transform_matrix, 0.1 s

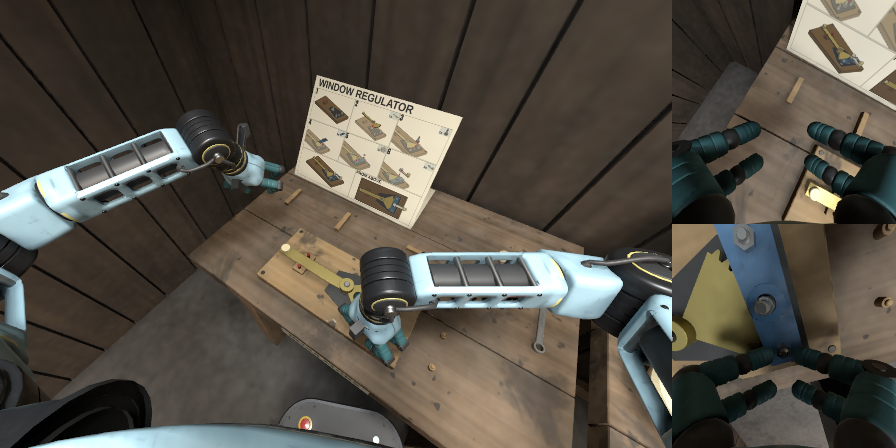R 291 -26 843, 0 0 -100, -65 -76 1, 15, tips 19 -16 109, 19 16 109, -19 15 109, -19 -15 109. L 561 267 945, 49 -4 -87, 6 -99 8, 40, tips 19 28 112, 19 -28 112, -19 -28 112, -19 28 112. Base. Camera 129 14 1369, 62 10 -77, 17 -99 0
right matrix: 0.760 -0.650 -0.004 0.291 -0.650 -0.760 -0.004 -0.026 -0.001 0.006 -1.000 0.843; gripper: 0.015; thumb: 0.019 -0.016 0.109; index: 0.019 0.016 0.109; middle: -0.019 0.015 0.109; ring: -0.019 -0.015 0.109
left matrix: 0.869 0.060 0.492 0.561 0.092 -0.995 -0.041 0.267 0.487 0.081 -0.870 0.945; gripper: 0.040; thumb: 0.019 0.028 0.112; index: 0.019 -0.028 0.112; middle: -0.019 -0.028 0.112; ring: -0.019 0.028 0.112
base: 0.000 0.000 0.000

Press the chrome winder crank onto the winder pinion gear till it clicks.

right matrix: 0.760 -0.650 -0.004 0.291 -0.650 -0.760 -0.004 -0.025 -0.001 0.006 -1.000 0.863; thumb: 0.019 -0.015 0.109; middle: -0.019 0.015 0.108; ring: -0.019 -0.016 0.109
left matrix: 0.869 0.060 0.492 0.561 0.092 -0.995 -0.041 0.267 0.487 0.080 -0.870 0.945; thumb: 0.019 0.029 0.112; index: 0.019 -0.028 0.113; middle: -0.019 -0.029 0.113; ring: -0.019 0.029 0.112
base: 0.000 0.000 0.001
